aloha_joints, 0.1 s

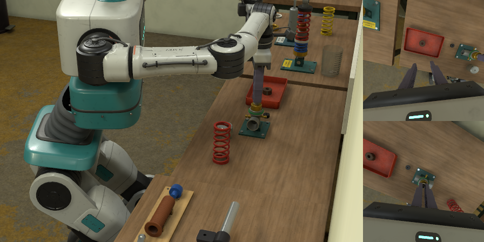R joints 91 1 -87 71 -91 93 -110, 480 49 113, 0 0 -100, 0 -100 0, 8. L joints 91 53 -79 96 92 -102 48, 479 290 165, 0 0 -100, 8 -100 0, 46. Torso joints 217. Base. Camera 249 -1573 932, 0 87 -49, 100 0 0
[1.590, 0.924, -1.372, 1.673, 1.608, -1.782, 0.833, 0.36, 1.580, 0.018, -1.516, 1.244, -1.580, 1.623, -1.916, 0.06, 0.217, 0.000, 0.000, 0.000]

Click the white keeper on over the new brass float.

[1.592, 0.924, -1.371, 1.674, 1.608, -1.783, 0.833, 0.36, 1.582, 0.013, -1.514, 1.237, -1.575, 1.628, -1.919, 0.21, 0.217, 0.000, 0.000, 0.000]
